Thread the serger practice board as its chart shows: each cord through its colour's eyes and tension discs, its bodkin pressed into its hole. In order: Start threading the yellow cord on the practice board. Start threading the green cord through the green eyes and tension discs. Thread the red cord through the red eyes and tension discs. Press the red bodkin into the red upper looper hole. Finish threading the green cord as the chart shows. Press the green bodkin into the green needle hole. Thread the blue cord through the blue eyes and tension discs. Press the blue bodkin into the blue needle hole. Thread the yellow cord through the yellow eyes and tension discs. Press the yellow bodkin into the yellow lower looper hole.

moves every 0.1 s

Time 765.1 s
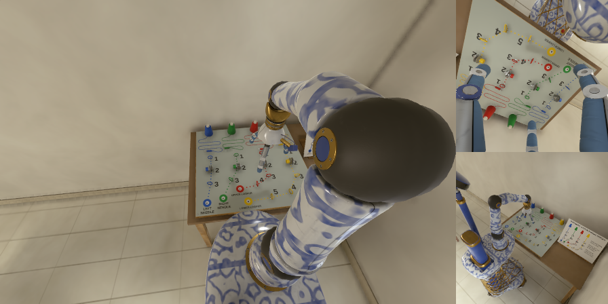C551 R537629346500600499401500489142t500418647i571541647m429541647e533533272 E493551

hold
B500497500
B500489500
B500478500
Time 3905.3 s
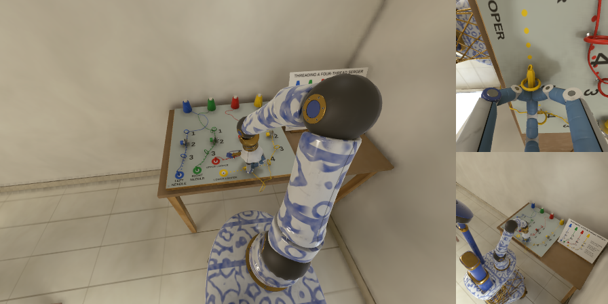C551 R530659351520598501542490590000t500493633i507504634m494504632e540540298 E494551

R498502499
R498502500500500501500
R499502500500500501500
R500502500500500501500
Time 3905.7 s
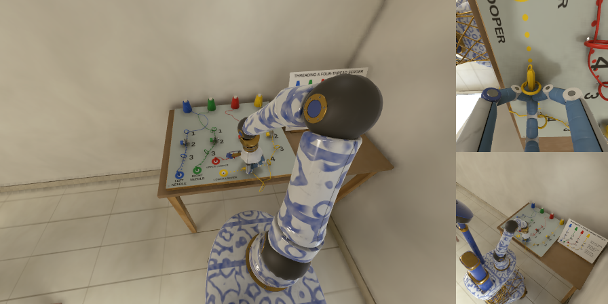C551 R529660350518598501542491590000t500493633i507504634m494504632e541540298 E494551

hold
hold
hold
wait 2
R499499500500499498500
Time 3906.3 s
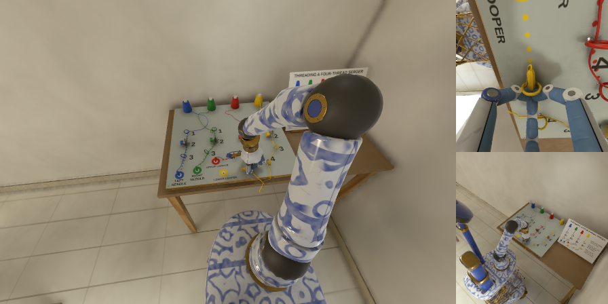C551 R529661350518598501542491590000t500493633i507504634m494504632e541540298 E494551

R499499500500498496500
R499500500501498496500
R499500501501498496500
R498499500500497495500
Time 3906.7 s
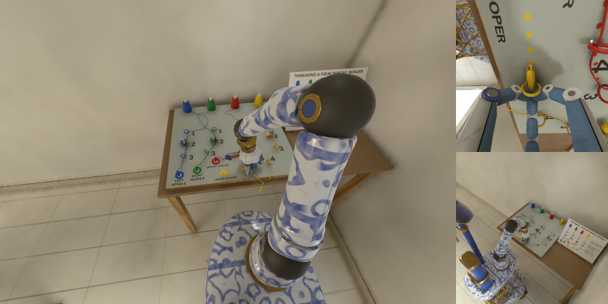C551 R529660351524597503538488592000t500493633i507504634m494504632e539541299 E494551

R498499500500498495500
hold
hold
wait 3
Rt500502499i498498498m502499499
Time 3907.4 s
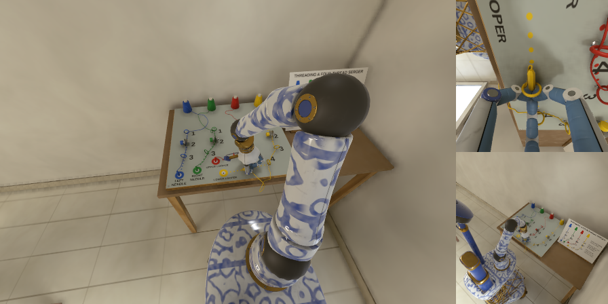C551 R529660351528596503537487592000t500493633i507504634m494504632e537541300 E494551

Rt500499500i499500500m501500500
Ri501501500m499500500
Rt500498500i502501500m498501500
Rt500497500i503501500
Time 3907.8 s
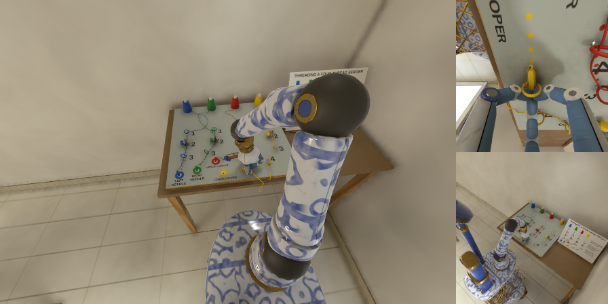C551 R529660351528596503537487592003t500491633i508505634m492505633e537541300 E494551

Rt500496500i503501500m497502500
Rt500493500i504502500m496502500
Rt500494499i504502499
Rt500495499
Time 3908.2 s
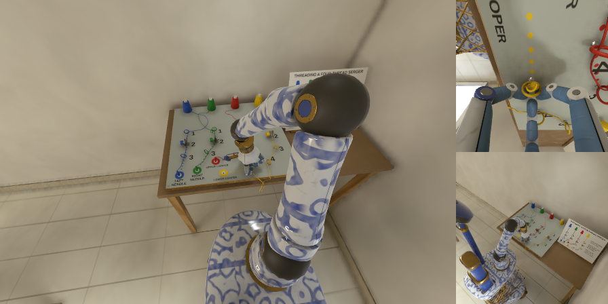C551 R529660351528596503537487592012t500485633i512507633m489507633e537541300 E494551

hold
hold
hold
Rt500501499i498498498m502499498
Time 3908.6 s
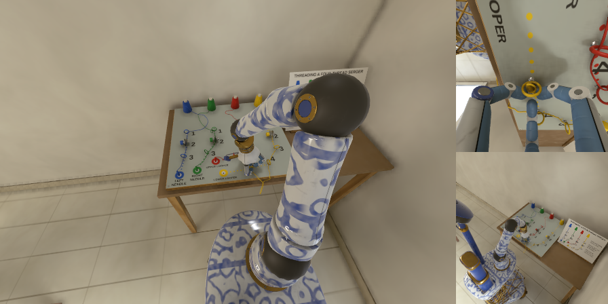C551 R529660351528596503537487592014t500484632i513508633m488507633e537541300 E494551

Rt500503499i497498498m504498498
hold
hold
Ri498498499
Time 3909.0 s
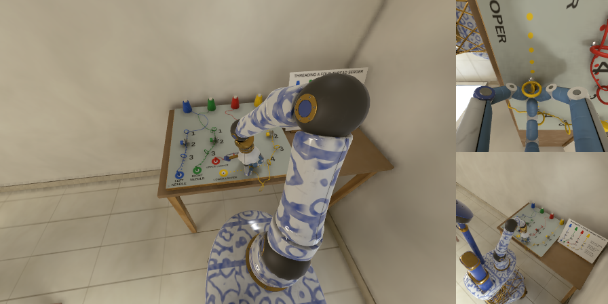C551 R529660351528596503537487592008t500486632i510507631m492505631e537541300 E494551

hold
Ri499499500
Rt500501500i500500501
Ri501500501m499500501
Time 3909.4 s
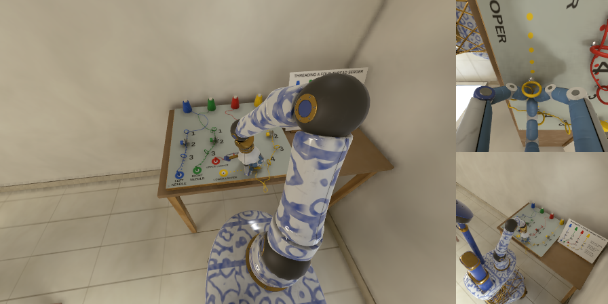C551 R528660351528596503537487592007t500486632i509506631m492505631e537541300 E494551

hold
Rm497501501
Ri502500501
hold
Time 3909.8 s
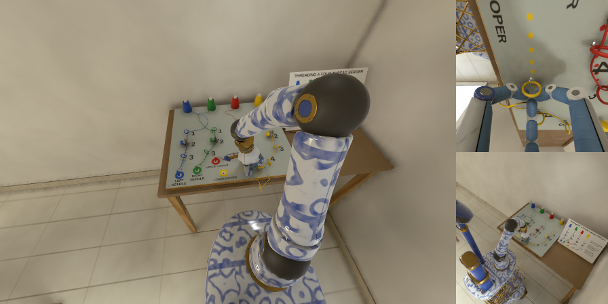C551 R528660351528596503537487592009t500486632i510506632m490506632e537541300 E494551

Rm499501500
hold
hold
hold
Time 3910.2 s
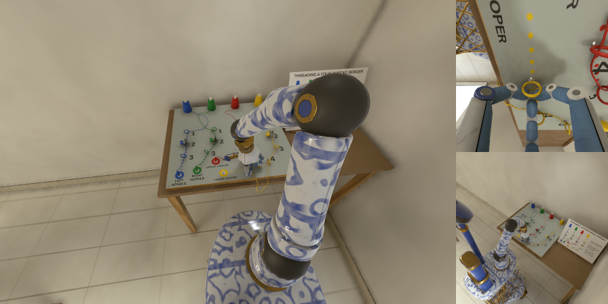C551 R528660351528596503537487592010t500486632i511507632m489506632e537541300 E494551

hold
hold
hold
hold
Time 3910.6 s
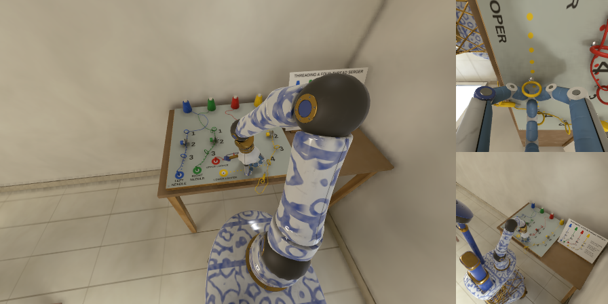C551 R528660351528596503537487592010t500486632i511507632m489506632e537541300 E494551

hold
hold
hold
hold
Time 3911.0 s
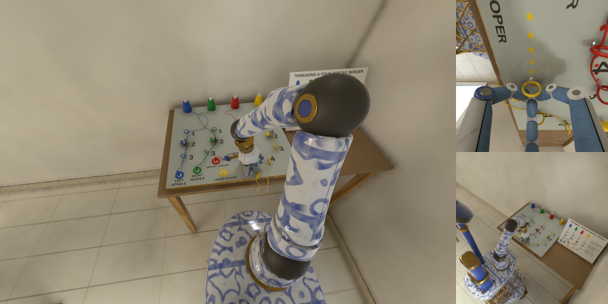C551 R528660351528596503537487592010t500486632i511507632m489506632e537541300 E494551

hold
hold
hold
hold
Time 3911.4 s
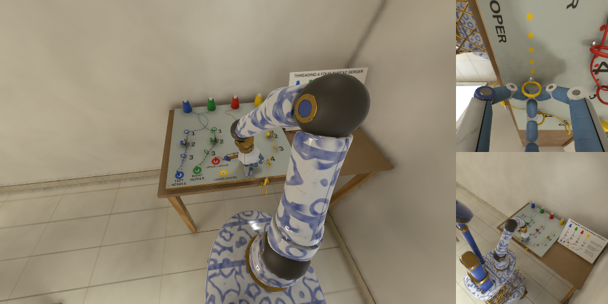C551 R528660351528596503537487592010t500486632i511507632m489506632e537541300 E494551

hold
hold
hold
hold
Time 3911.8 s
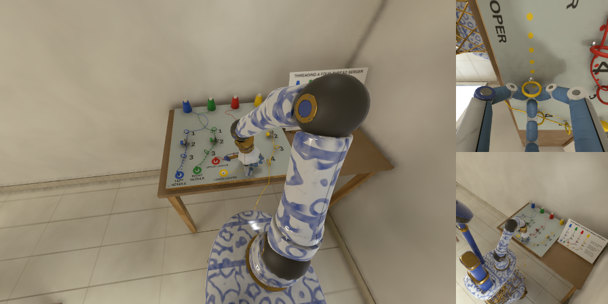C551 R528660351528596503537487592010t500486632i511507632m489506632e537541300 E494551

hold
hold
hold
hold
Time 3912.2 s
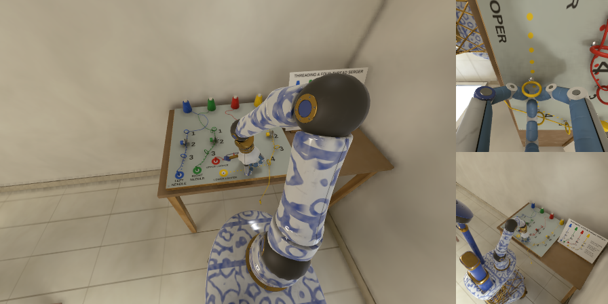C551 R528660351528596503537487592010t500486632i511507632m489506632e537541300 E494551

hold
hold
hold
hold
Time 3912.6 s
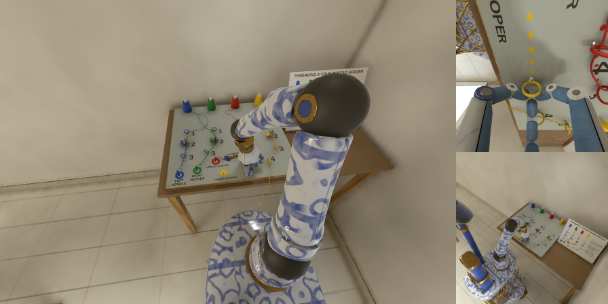C551 R528660351528596503537487592010t500486632i511507632m489506632e537541300 E494551

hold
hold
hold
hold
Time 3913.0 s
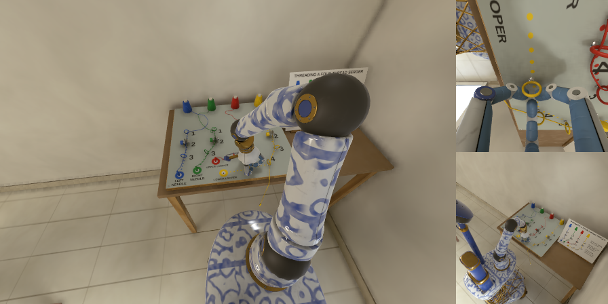C551 R528660351528596503537487592010t500486632i511507632m489506632e537541300 E494551

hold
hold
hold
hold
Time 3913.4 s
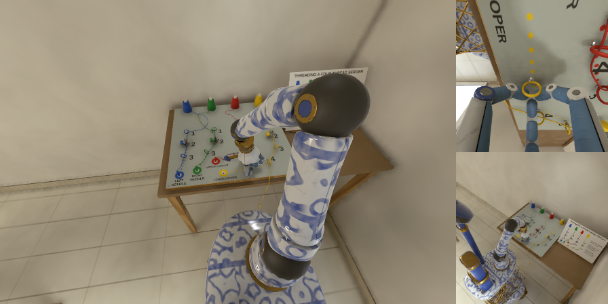C551 R528660351528596503537487592010t500486632i511507632m489506632e537541300 E494551

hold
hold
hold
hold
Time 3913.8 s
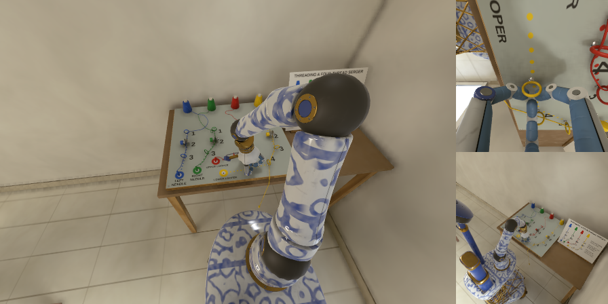C551 R528660351528596503537487592010t500486632i511507632m489506632e537541300 E494551

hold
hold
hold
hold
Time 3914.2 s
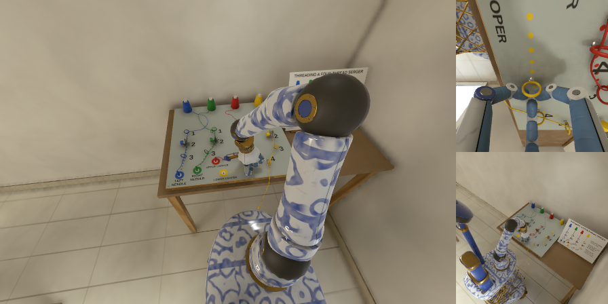C551 R528660351528596503537487592010t500486632i511507632m489506632e537541300 E494551

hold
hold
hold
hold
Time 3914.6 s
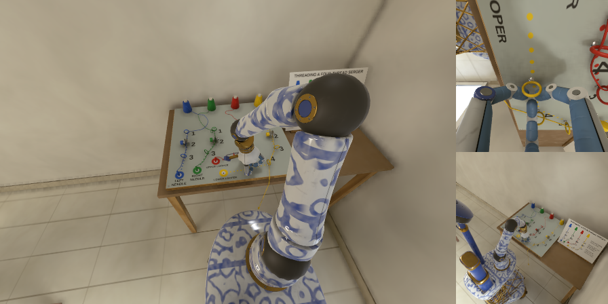C551 R528660351528596503537487592010t500486632i511507632m489506632e537541300 E494551

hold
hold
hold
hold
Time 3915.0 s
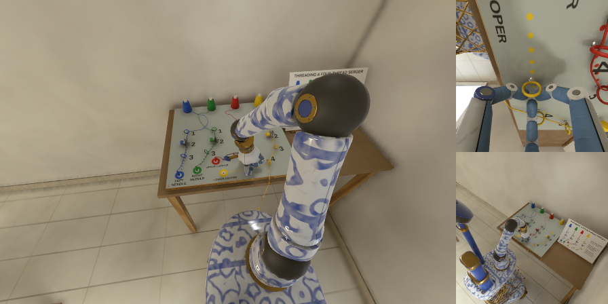C551 R528660351528596503537487592010t500486632i511507632m489506632e537541300 E494551

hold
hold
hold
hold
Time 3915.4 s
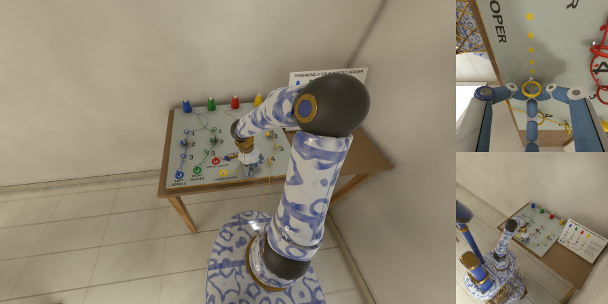C551 R528660351528596503537487592010t500486632i511507632m489506632e537541300 E494551

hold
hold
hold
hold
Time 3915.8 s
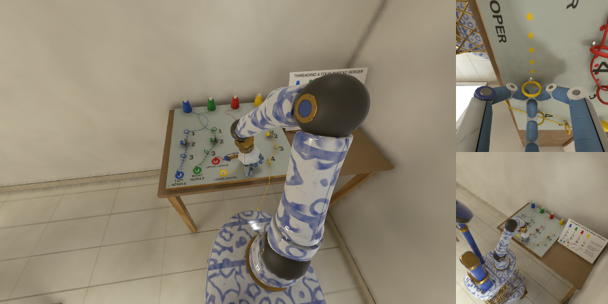C551 R528660351528596503537487592010t500486632i511507632m489506632e537541300 E494551

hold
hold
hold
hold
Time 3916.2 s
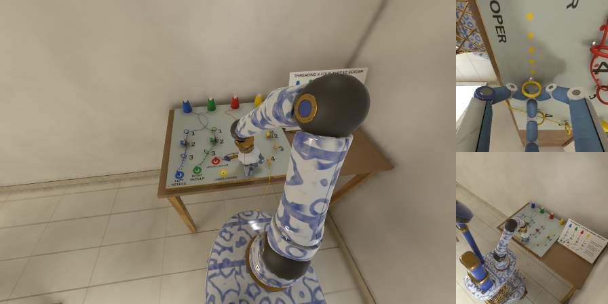C551 R528660351528596503537487592010t500486632i511507632m489506632e537541300 E494551

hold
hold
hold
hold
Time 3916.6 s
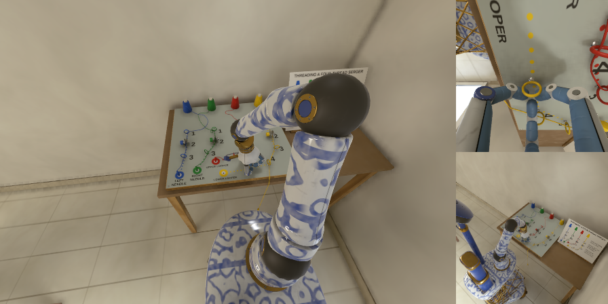C551 R528660351528596503537487592010t500486632i511507632m489506632e537541300 E494551

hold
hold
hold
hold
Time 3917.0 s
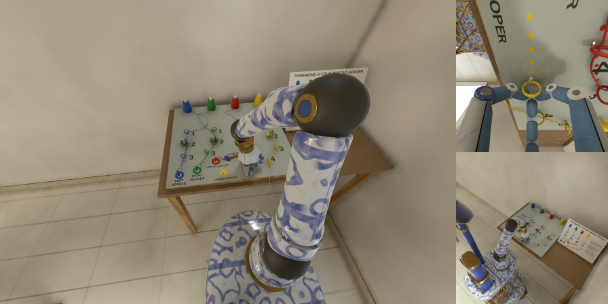C551 R528660351528596503537487592010t500486632i511507632m489506632e537541300 E494551

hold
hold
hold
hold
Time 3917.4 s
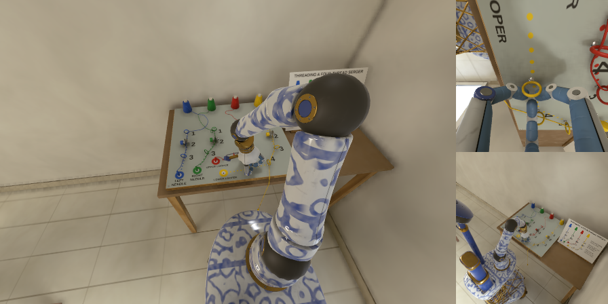C551 R528660351528596503537487592010t500486632i511507632m489506632e537541300 E494551

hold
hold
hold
R503495501
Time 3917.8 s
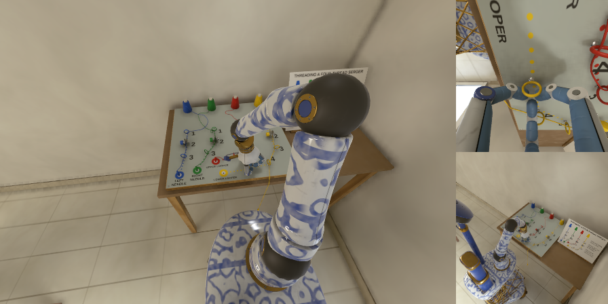C551 R529660351528596503537487592010t500486632i511507632m489506632e537541300 E494551

R507489501
R508483500500500501500t500500501m499501501
R508479500501501502500
R515478497502503505500
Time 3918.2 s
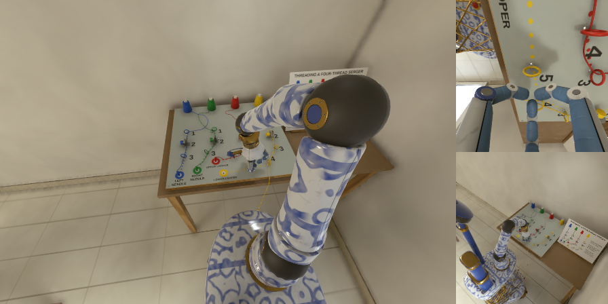C551 R532652351525597504538487591011t500486633i511506632m488507633e538538293 E494551

R524481494503505508500t500497500i503502500m497501500
R531487491504506509500t500493500i507504501m494503500
R535492489504506510500i506504500
R536496486503507511500
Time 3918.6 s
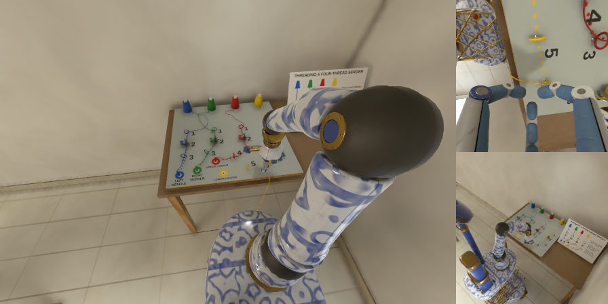C551 R545647346511599508548488587023t500480633i517510633m483510633e538534280 E494551

R535498484504508512500
R533499483505508513500
R531500482505508513500
R527504482505508514500
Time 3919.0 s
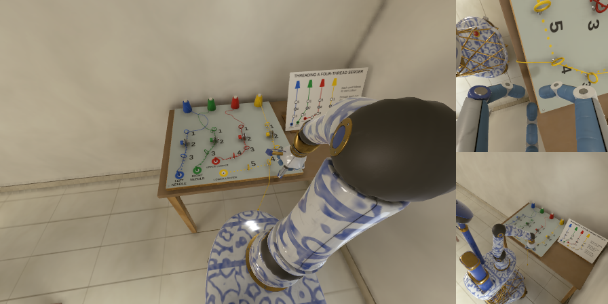C551 R558647339492599515561493579025t500479633i518510632m482510633e538533273 E494551

R524507481505508514500
R521510480504508513500
R519513481504508513500
R515517483505508514500
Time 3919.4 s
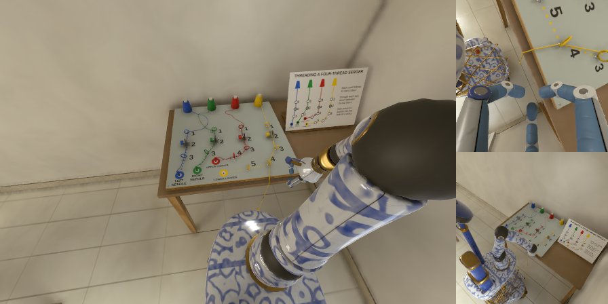C551 R566652330474593525571501570025t500479633i518510632m482510633e545534273 E494551

R512519484505508514500
R510520485505508513500
R508522486505509513500e542513502
R506525487505509513500
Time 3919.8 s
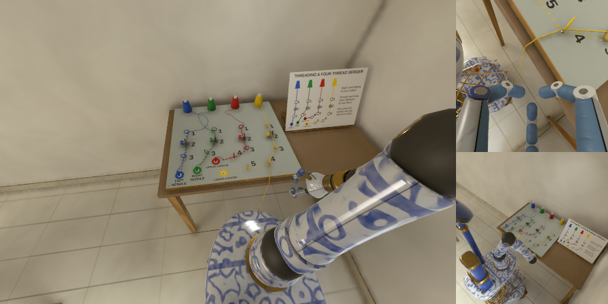C551 R570661325459584537578511561025t500479633i518510632m482510633e561538276 E494551

R505527488505508513500
R503529490505508514500
R502531491505508514500
R499534493504507512500
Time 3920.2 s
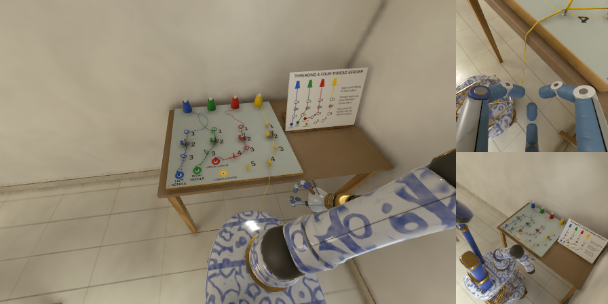C551 R570674321448570548581524553025t500479633i518510632m482510633e584550274 E494551

R498536495503506509500
R496537498503506508500
R494538500503506508500
R493538502503506508500
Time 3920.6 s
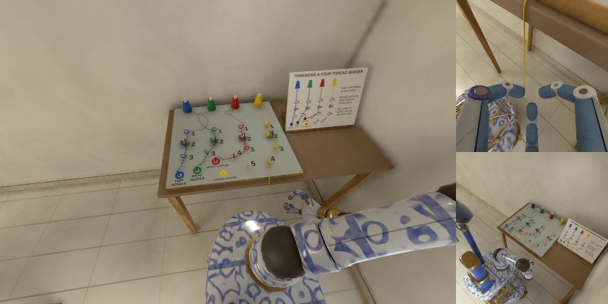C551 R568690321443560556582533547025t500479633i518510632m482510633e603570271 E494551

R493537503503506508500
R493536504503505508500
R492537504502505507500
R492537503501504505500
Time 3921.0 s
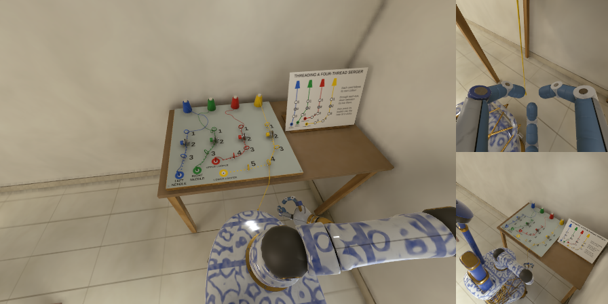C551 R564707323441551563581541543025t500479633i518510632m482510633e614593268 E494551

R493536502501502502500
R493536501501501501500
R493537501500502501500
R493537501500502501500
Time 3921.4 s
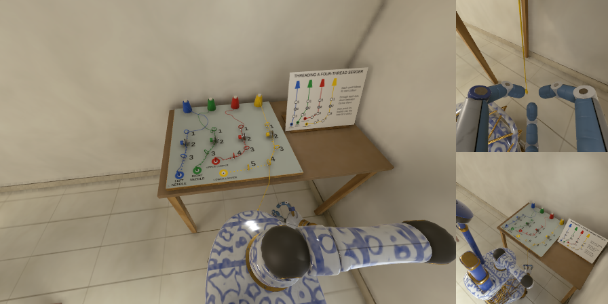C551 R561723323441548565580543542025t500479633i518510632m482510633e618613267 E494551

R493537501500501501500
R493537502500501501500
R493536503500502501500
R493535504
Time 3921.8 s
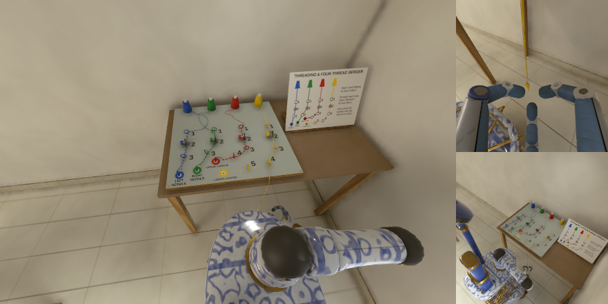C551 R558739325441546566580544541025t500479633i518510632m482510633e616631268 E494551

R493534505500501501500
R493530506
R494526506
R495520506
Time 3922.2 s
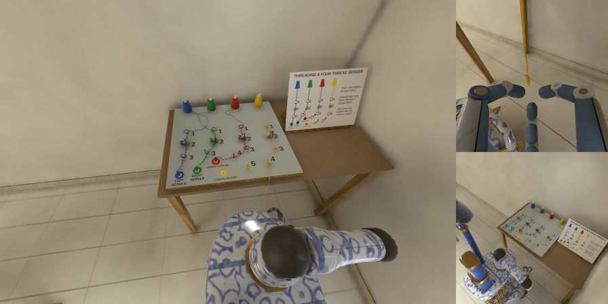C551 R555752327440545567579545541025t500479633i518510632m482510633e613645271 E494551

R496515505
R499509503
hold
hold
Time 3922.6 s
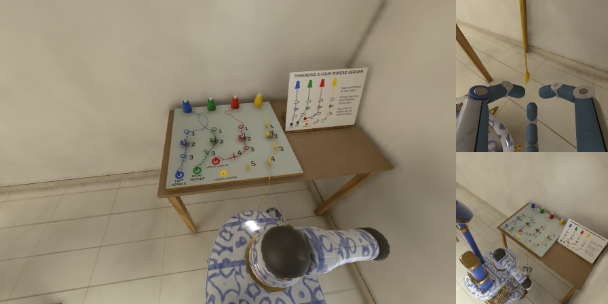C551 R555755328441545567580545541025t500479633i518510632m482510633e611649272 E494551

hold
hold
hold
hold
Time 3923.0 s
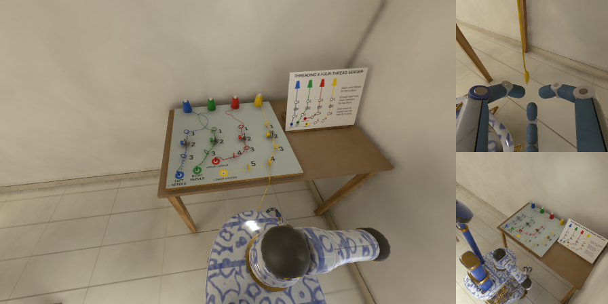C551 R555755328441545567580545540025t500479633i518510632m482510633e611649272 E494551

hold
hold
hold
hold
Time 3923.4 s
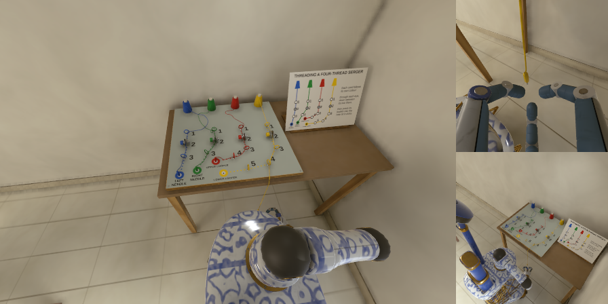C551 R555755328441545567580545540025t500479633i518510632m482510633e611649272 E494551

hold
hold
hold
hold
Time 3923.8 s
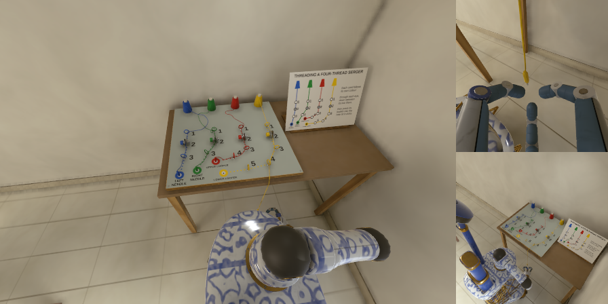C551 R555755328441545567580545540025t500479633i518510632m482510633e611649272 E494551

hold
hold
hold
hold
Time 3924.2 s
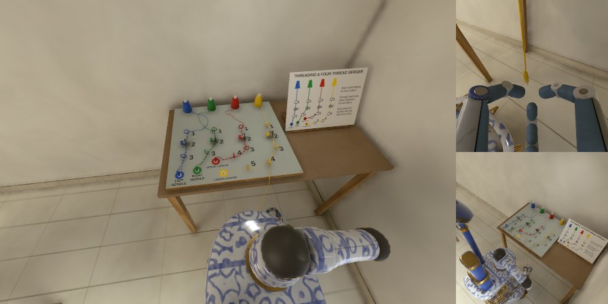C551 R555755328441545567580545540025t500479633i518510632m482510633e611649272 E494551

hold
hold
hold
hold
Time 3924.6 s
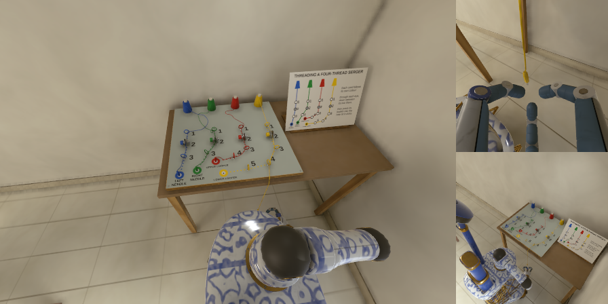C551 R555755328441545567580545540025t500479633i518510632m482510633e611649272 E494551

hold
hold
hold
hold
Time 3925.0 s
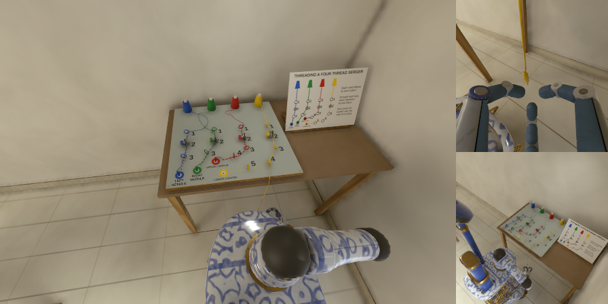C551 R555755328441545567580545540025t500479633i518510632m482510633e611649272 E494551

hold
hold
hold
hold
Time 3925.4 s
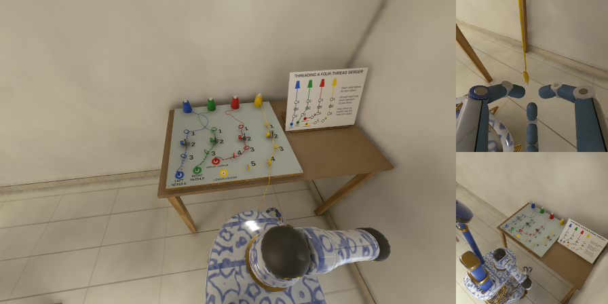C551 R555755328441545567580545540025t500479633i518510632m482510633e611649272 E494551

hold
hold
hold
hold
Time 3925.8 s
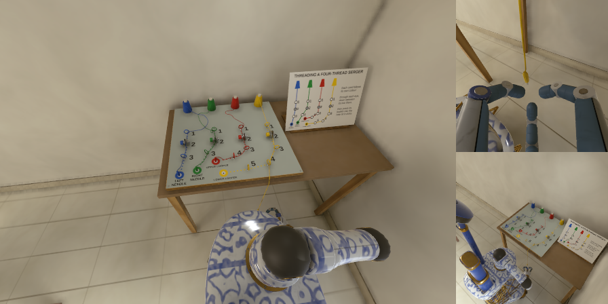C551 R555755328441545567580545540025t500479633i518510632m482510633e611649272 E494551

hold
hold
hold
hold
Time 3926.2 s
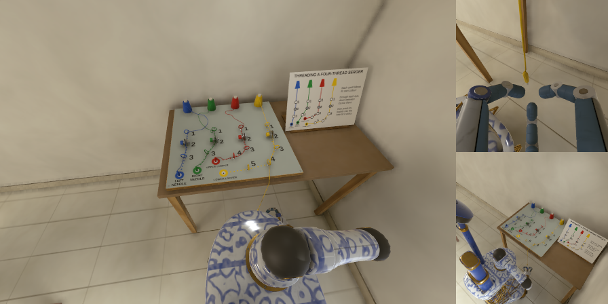C551 R555755328441545567580545540025t500479633i518510632m482510633e611649272 E494551

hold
R496500501
R493500501
R491501502
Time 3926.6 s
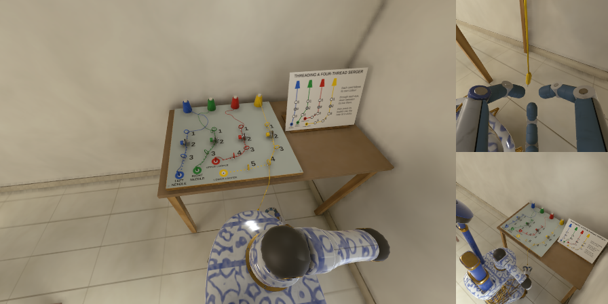C551 R553755329441545567580545540025t500479633i518510632m482510633e611649272 E494551

R490502503
R490502504
R491502504
R491503505
